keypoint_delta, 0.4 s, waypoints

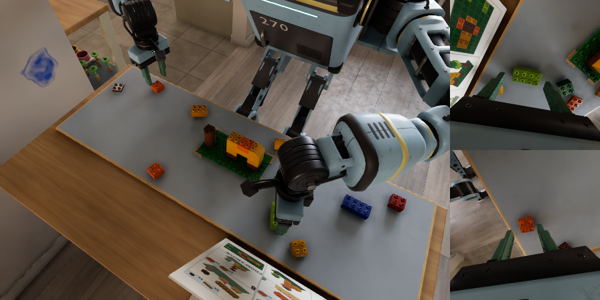R -216 602 699, 0 100 1, -67 1 -74, 48. L 132 602 244, 0 100 0, 14 0 99, 80. Base. Camera 660, 1 82 57, 100 -1 0

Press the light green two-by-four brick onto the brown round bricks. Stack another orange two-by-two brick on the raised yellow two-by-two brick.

R500528495501501499500501499 L499528504500501501501501501
